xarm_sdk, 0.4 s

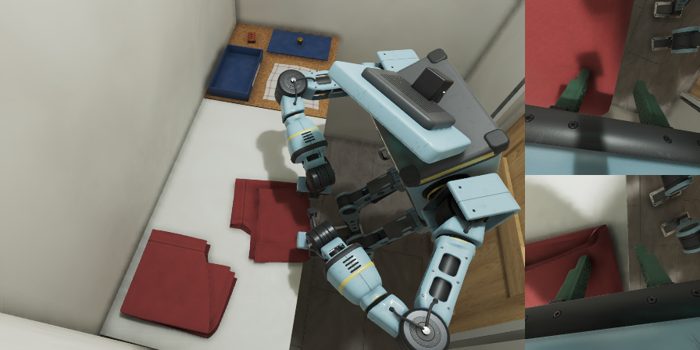R 372 -19 21, -3 -27 -96, -97 26 -4, 60. L 422 174 21, -3 -24 -97, -96 26 -4, 59. Base. Camera 652 503 1059, -10 -51 -85, -98 19 0
right.set_servo_cartesian([371.6, -19.0, 20.9, -177.6, -15.7, -105.6])
right.set_gripper_position(465)
left.set_servo_cartesian([421.8, 173.9, 21.4, -177.7, -13.9, -105.8])
left.set_gripper_position(456)
base.move(0.0, 0.0, 0.0)

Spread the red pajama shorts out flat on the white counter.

right.set_servo_cartesian([371.6, -18.7, 20.9, -177.6, -15.7, -105.6])
right.set_gripper_position(463)
left.set_servo_cartesian([421.8, 174.2, 21.4, -177.7, -13.9, -105.8])
left.set_gripper_position(454)
base.move(-0.1, 0.0, 0.0)
